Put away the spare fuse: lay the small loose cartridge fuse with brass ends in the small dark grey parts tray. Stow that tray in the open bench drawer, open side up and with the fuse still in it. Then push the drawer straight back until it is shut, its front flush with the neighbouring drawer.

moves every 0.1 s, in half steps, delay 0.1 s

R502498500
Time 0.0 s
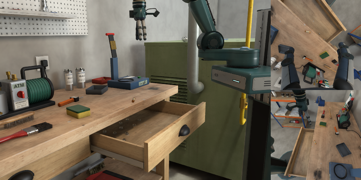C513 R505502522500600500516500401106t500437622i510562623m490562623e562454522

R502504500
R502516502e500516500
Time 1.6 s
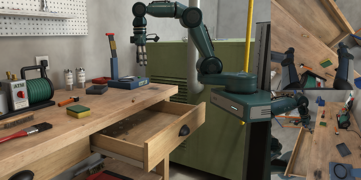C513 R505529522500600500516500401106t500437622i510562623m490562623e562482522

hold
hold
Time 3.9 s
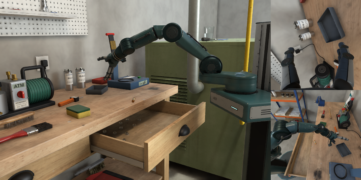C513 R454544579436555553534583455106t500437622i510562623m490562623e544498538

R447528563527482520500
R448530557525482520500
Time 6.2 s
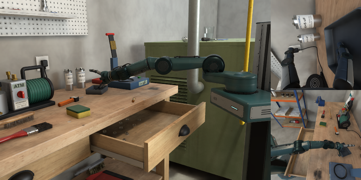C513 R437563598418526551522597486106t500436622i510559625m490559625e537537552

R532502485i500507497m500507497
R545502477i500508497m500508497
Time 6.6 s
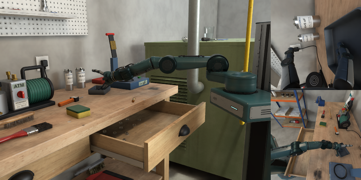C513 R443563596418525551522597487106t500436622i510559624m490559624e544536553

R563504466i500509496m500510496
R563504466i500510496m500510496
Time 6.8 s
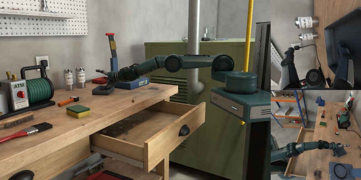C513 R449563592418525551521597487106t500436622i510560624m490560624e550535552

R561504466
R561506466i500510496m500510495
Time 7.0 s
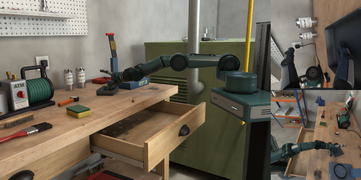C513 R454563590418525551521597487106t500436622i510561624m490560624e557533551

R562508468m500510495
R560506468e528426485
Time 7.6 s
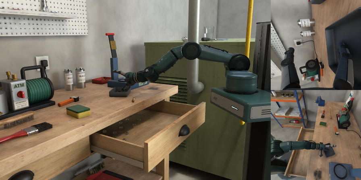C513 R475563579418525551521597487106t500436622i510562624m490562624e569517546

R549508474i500510495
R537508480i500510495
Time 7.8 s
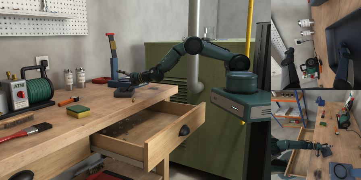C513 R481563576418525551521597487106t500436622i510562623m490562623e571512544

R524508486
R513508492
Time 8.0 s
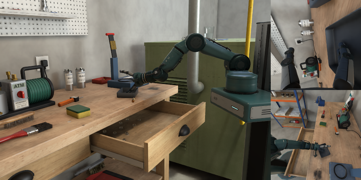C513 R485563574418525551521597487106t500436622i510562623m490562624e572509543

Rm500511494
R502508498
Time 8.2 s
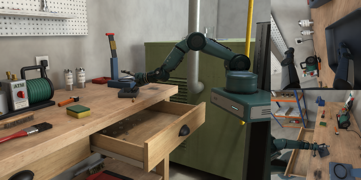C513 R486563573418525551521597487106t500436622i510562623m490562624e573508543

Ri500511495
hold
R502506498
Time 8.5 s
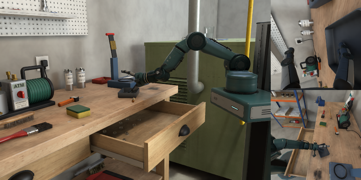C513 R486563573418525551521597487106t500436622i510562623m490562623e573508543

R502492498e496486501
R500474498e502466502
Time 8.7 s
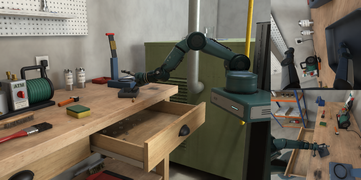C513 R486562573418525551521597487106t500436622i510563623m490564622e573508542

R500448498e506454501
R500426498498502500500t500503500i500494502m500493503e512444500
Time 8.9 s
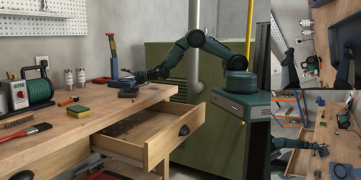C513 R486559573418526551522597486106t500436622i510571619m490571619e573505543

R501430494487520506500t500511500i500481504m500481505
R502450488471540511500t500512500i500480504m500480505
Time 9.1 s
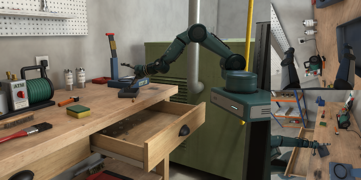C513 R486551573419526552521596484106t500438622i510569620m490569620e574498543

R504478477461552512500t500510500i500485502m500484502
R505504469460556514500t500507500i500488500m500488500
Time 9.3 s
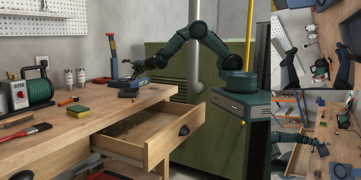C513 R486547572425529559515595473097t500445623i510557623m490557623e574495540

R507516465460556514500i500489500m500489500
R507518467459556512500i500489500m500488500e452498465
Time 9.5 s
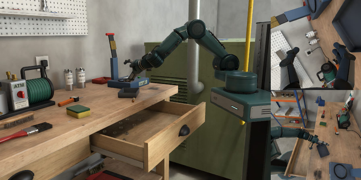C513 R487548568439537571500589454083t500451623i510548623m490548623e570494536

R509516468459556512500t500503500i500489500m500488500
R507518468460556514500t500505499i500489500m500488500
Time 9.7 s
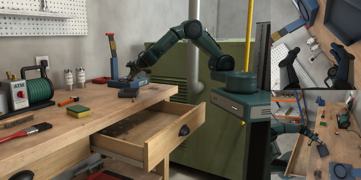C513 R488550565452545575485580442075t500452623i510542623m490541623e565494532

R507516468460556514500t500507499i500489500m500488500
R509516470460556514500t500509500i500488500m500488500
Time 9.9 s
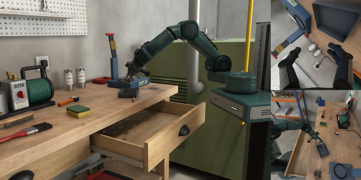C513 R489552562466554576468570436066t500455623i510535623m490534623e560495529

R509516470458554515500t500510500i500488500m500488500
R509518470458554515500t500510500i500495500m500495500
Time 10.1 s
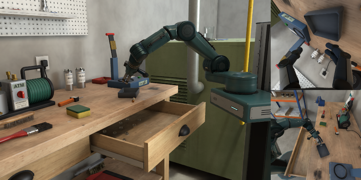C513 R490553559475562574455561434057t500459622i510531623m490529623e556496528

R510516472460554514500t500509500i500494500m500495500
R510516472460554514500t500511500
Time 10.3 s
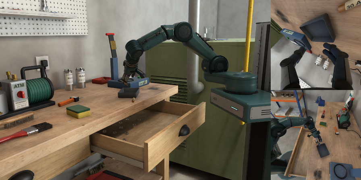C513 R491556555488575566435544438044t500466622i510525624m490524623e553497527

R510516472459556512500t500502499i500497499
R510516474459556512500t500510498i500490498m500491498
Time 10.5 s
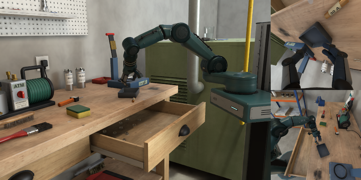C513 R492558552497583555421532447036t500472622i510522623m490522623e550498527

R508516474460554514500t500505500i500499500m500499500
R510516474460554514500m500501500e500508526
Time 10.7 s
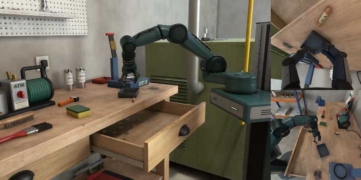C513 R493560549503591542410521461030t500475621i510519623m490518623e548498529

R512516474458554515500t500502501
R512518476458554515500
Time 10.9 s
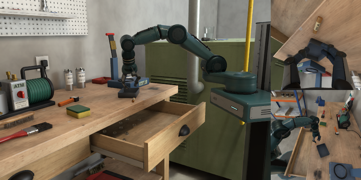C513 R494562545505596527403511478028t500477622i510520623m490520623e548499531

R512518474464548514500
R510516474471540511500
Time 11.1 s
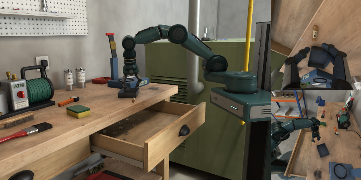C513 R495564542503599511400504496029t500478622i510521623m490521623e549499534

R507510481483524507500
R505504491492508503500
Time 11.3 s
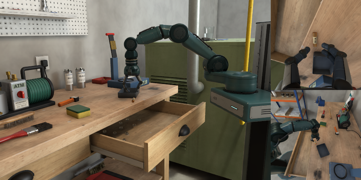C513 R495566540501600502400501510028t500478622i510521623m490521623e551498537

hold
hold
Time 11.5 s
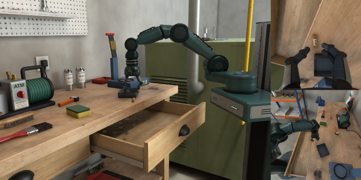C513 R495566539500600500401500511028t500478622i510521623m490521623e552498537

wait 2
R504498499
R504496499
R504496499
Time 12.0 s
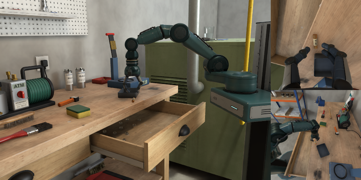C513 R496566539500600500401500511028t500478622i510521623m490521623e552498537

hold
hold
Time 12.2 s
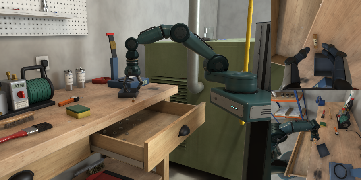C513 R496566539500600500401500511028t500478622i510521623m490521623e553497537

R502518500t500502500i500498500m500498500
R502536500t500504499i500497499
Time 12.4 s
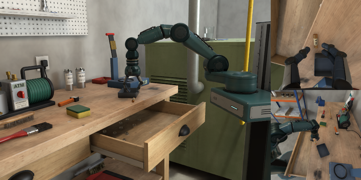C513 R496566539500600500401500511028t500478622i510521623m490521623e553497537

R502542498t500502500i500498500
R504540497t500505499i500496499m500497499
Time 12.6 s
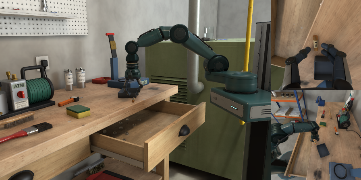C513 R496571539500600500401500511025t500480622i510519623m490520623e552499537

R504532499t500500501i500500501m500499500
R502522502t500499500
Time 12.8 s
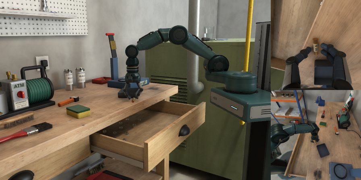C513 R496575539500600500401500511022t500482622i510518623m490518623e551500537

R502510500i500501500
hold
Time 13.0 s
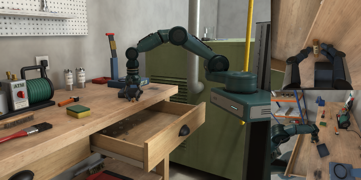C513 R496577539500600500401500511022t500482622i510518623m490518623e550501537

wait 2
R502502500
Rt500504500i500496500m500496500
R502502500
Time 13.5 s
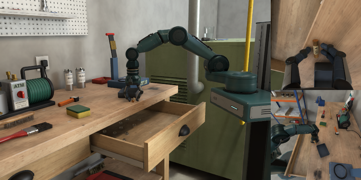C513 R496578539500600500401500511024t500480622i510518623m490518623e550501537

Rt500504500i500496500m500496500
Rt500504500i500496500m500495500
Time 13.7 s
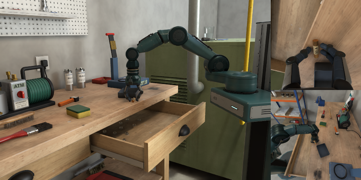C513 R496578539500600500401500511022t500481622i510517623m490518623e550501537

Rt500505500i500496500
Ri500496500m500496500
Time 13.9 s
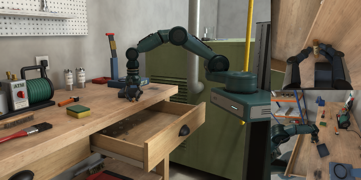C513 R496578539500600500401500511017t500483622i510514623m490515623e550501537

Rt500505500i500496500m500495500
Rt500505500i500496500
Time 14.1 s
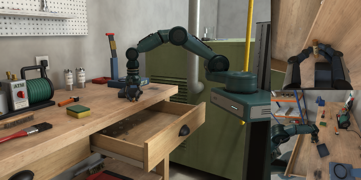C513 R496578539500600500401500511012t500486622i510512623m490512623e550501537

Rt500501500i500495500m500498500
Rt500503499i500498499m500498499
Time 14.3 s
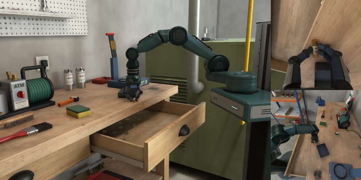C513 R496577539500600500401500511011t500486623i510511623m490511623e550501537

Rt500507497i500496498m500496498
Rt500509496i500496497m500494497
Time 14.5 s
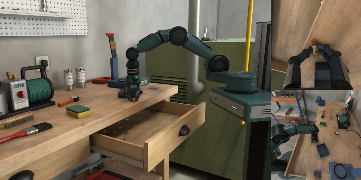C513 R496577539500600500401500511010t500486623i510510624m490511623e550501537

R500504500m500495498
Rt500509497i500495498m500495498
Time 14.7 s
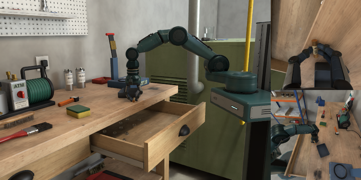C513 R496577539500600500401500511009t500486622i510510623m490510623e550501537

hold
hold
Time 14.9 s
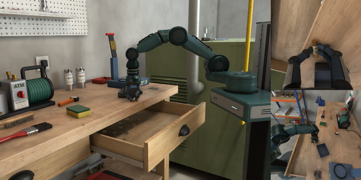C513 R496578539500600500401500511009t500487622i510510622m490510623e550501537

R500482502i500494498
R499460508502498500500
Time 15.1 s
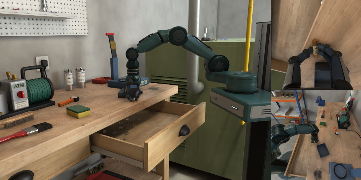C513 R496577539500600500401500511009t500487622i510510623m490510623e550501537

R496438525504486501500
R493428544508472501500
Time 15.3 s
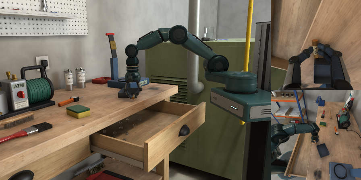C513 R496572540500600501400500509009t500488622i510510623m490511623e551500538

R491448568510464500500
R485478585512464502500e491518530
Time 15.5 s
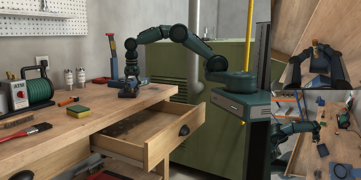C513 R495564546499600504400499497009t500488622i510510623m490511623e552498539

R482496594512464502500e485528535
R484502592511466502500e488530536
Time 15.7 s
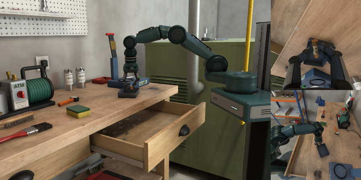C513 R493563554498600507401499486009t500488622i510510623m490511623e551500542

R489504573508474501500e488522528
R494502550506484501500e491512518
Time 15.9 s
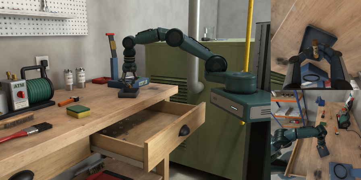C513 R491564564497599511404499474009t500488622i510510623m490511623e549503546

R498500525504492501500e495506509
Re499504504
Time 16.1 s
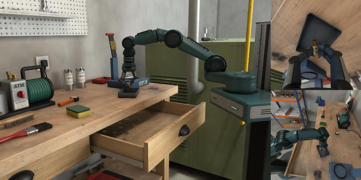C513 R490564571496599513406500467009t500488622i510510623m490511623e548504548

hold
hold
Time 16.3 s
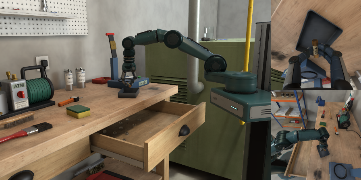C513 R490564571495599513406500466009t500488622i510510623m490511623e548505548

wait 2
R502498498
R499498496
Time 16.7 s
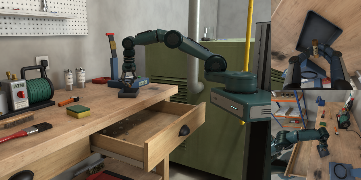C513 R490564571495599513406500466009t500488622i510510623m490511623e548505548

hold
R502498498
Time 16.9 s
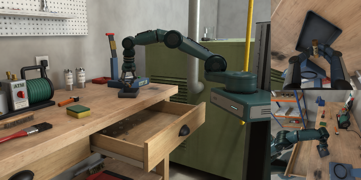C513 R490564571495599513406500466009t500488622i510510623m490511623e548505548

hold
hold
R504516497
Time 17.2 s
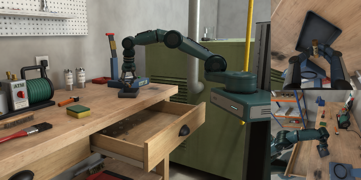C513 R490564571495599513406500466009t500488622i510510623m490511623e548505548

R505534495
R505542495
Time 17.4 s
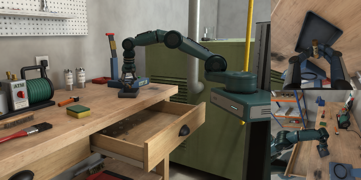C513 R490566571495599513406500466009t500488622i510510623m490511623e548505548

R504540497
R502530498
